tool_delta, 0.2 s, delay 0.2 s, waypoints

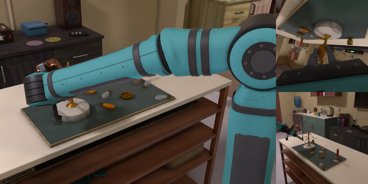R -224 490 887, 10 53 84, -92 38 -13, 29. Camera 615, 1 47 88, 100 -3 0

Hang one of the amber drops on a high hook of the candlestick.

R500500500500500500516
